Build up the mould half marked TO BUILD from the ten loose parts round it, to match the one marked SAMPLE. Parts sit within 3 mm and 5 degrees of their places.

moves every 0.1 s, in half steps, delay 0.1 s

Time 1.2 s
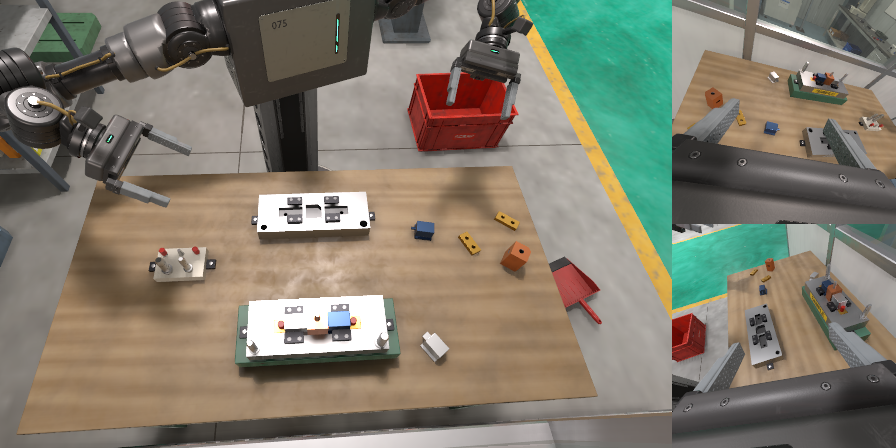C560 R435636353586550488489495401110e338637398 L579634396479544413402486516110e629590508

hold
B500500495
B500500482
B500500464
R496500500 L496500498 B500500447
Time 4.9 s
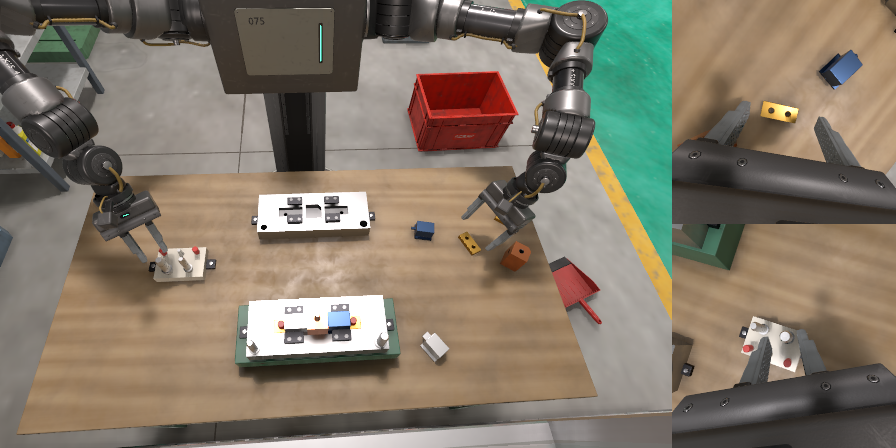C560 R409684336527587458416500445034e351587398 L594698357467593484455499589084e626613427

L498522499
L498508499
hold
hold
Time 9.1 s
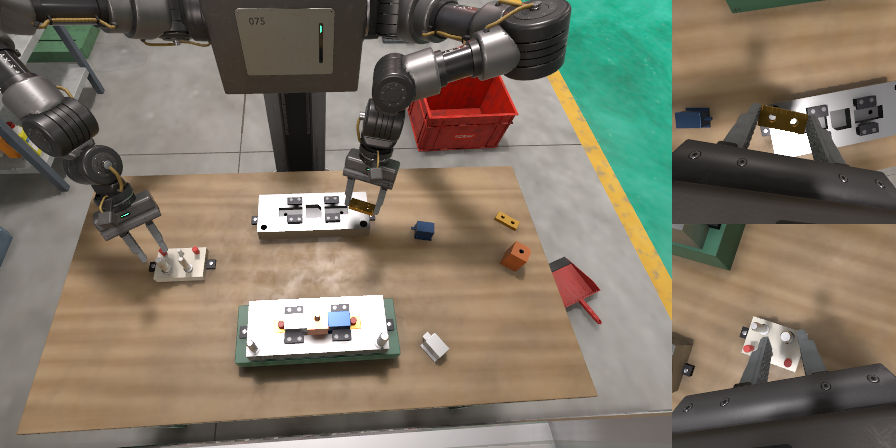C560 R409684336527587458416500445034e351587398 L517680366491593465404500527060e578589390

L390500515500464500500
L390502515499464502500
L392510516499468502500
L396518516500476500500
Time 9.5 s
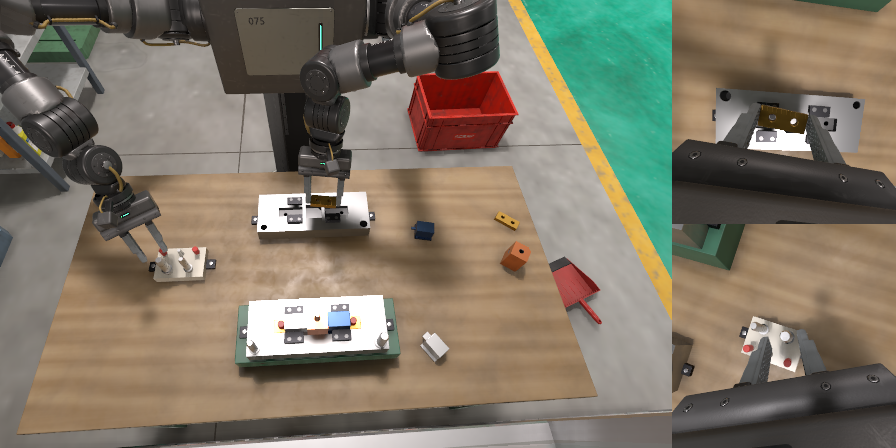C560 R409684336527587458416500445034e351587398 L495681369499593464400500503060e546585383

L409530513500484500500
L428540509500490500500e403528497
L459546506499494502500
L485542504
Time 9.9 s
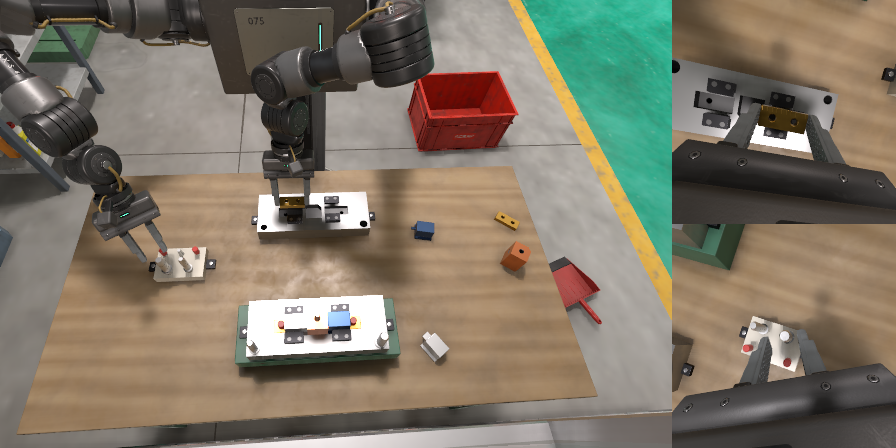C560 R409684336527587458416500445034e351587398 L479688372503593464400501494060e526591382

L499526502
hold
hold
hold
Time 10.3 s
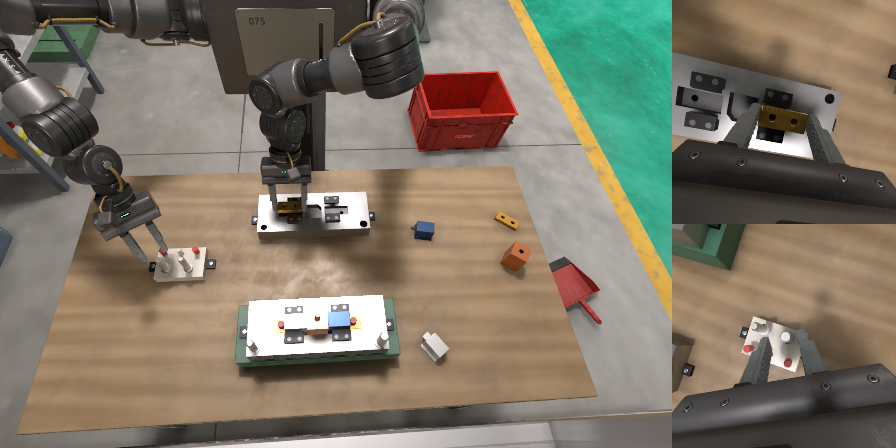C560 R409684336527587458416500445034e351587398 L479692372502593464400500494060e525594381

hold
hold
L500502500
L500506500
L500510500
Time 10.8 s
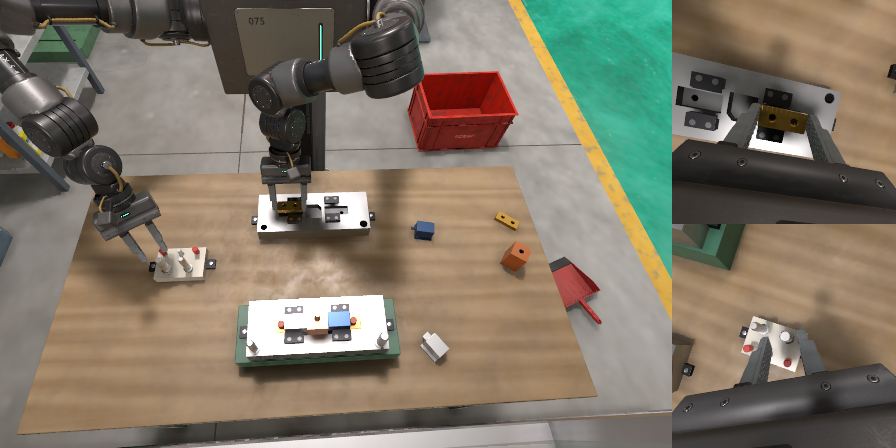C560 R409684336527587458416500445034e351587398 L479693372502593464400500494060e525594381

L502510501
L502510501
L502510501
L501510498
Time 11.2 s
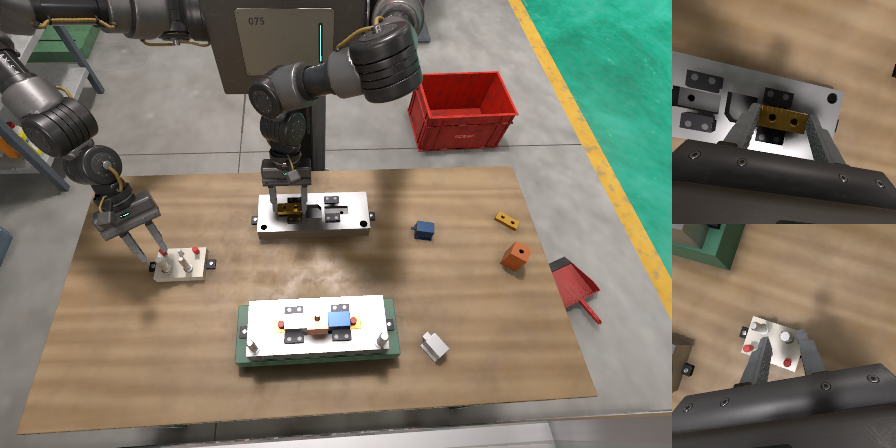C560 R409684336527587458416500445034e351587398 L479695372502593464400500494060e524596381

L500510500
L500510500
L500510500
L500508500
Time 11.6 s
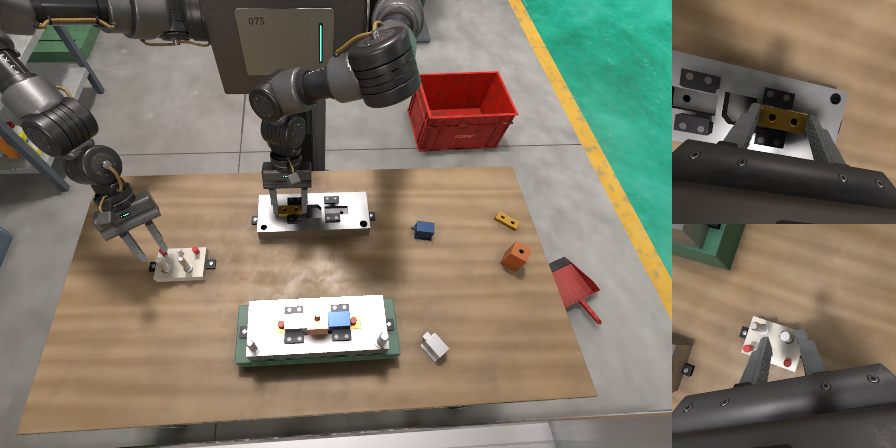C560 R409684336527587458416500445034e351587398 L479697372502593463400500494060e524597380

L500508500502500501500
hold
hold
R501500498
